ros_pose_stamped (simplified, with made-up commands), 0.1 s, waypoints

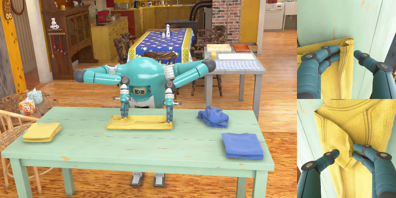R 463 -59 830, 41 0 -91, -91 1 -41, 30, tips 0 -24 146, 12 23 147, -12 23 147. L 511 246 822, 56 1 -83, 83 -1 56, 30, tips 0 24 145, 12 -23 147, -12 -23 147. Base. Camera 2310 417 1661, -92 -15 -35, -15 99 -4
right_pose: {position: {x: 0.4628, y: -0.0593, z: 0.8303}, orientation: {x: -0.688, y: 0.694, z: -0.150, w: 0.148}}
right_gripper: {position: 0.0297}
right_thumb: {thumb_x: 0.0000, thumb_y: -0.0239, thumb_z: 0.1457}
right_index: {index_x: 0.0115, index_y: 0.0227, index_z: 0.1466}
right_middle: {middle_x: -0.0115, middle_y: 0.0230, middle_z: 0.1465}
left_pose: {position: {x: 0.5106, y: 0.2461, z: 0.8215}, orientation: {x: 0.678, y: 0.673, z: 0.212, w: 0.206}}
left_gripper: {position: 0.0302}
left_thumb: {thumb_x: 0.0000, thumb_y: 0.0243, thumb_z: 0.1454}
left_index: {index_x: 0.0115, index_y: -0.0228, index_z: 0.1466}
left_middle: {middle_x: -0.0115, middle_y: -0.0232, middle_z: 0.1467}
base: {forward: 0.0000, left: 0.0000, turn_left: 0.000}

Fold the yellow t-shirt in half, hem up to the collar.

right_pose: {position: {x: 0.4614, y: -0.0590, z: 0.8354}, orientation: {x: -0.688, y: 0.694, z: -0.153, w: 0.149}}
right_gripper: {position: 0.0314}
right_middle: {middle_x: -0.0115, middle_y: 0.0232, middle_z: 0.1466}
left_pose: {position: {x: 0.5084, y: 0.2466, z: 0.8264}, orientation: {x: 0.678, y: 0.674, z: 0.209, w: 0.205}}
left_gripper: {position: 0.0299}
left_thumb: {thumb_x: 0.0000, thumb_y: 0.0244, thumb_z: 0.1454}
left_index: {index_x: 0.0115, index_y: -0.0228, index_z: 0.1465}
left_middle: {middle_x: -0.0115, middle_y: -0.0232, middle_z: 0.1466}
base: {forward: 0.0003, left: -0.0003, turn_left: 0.000}
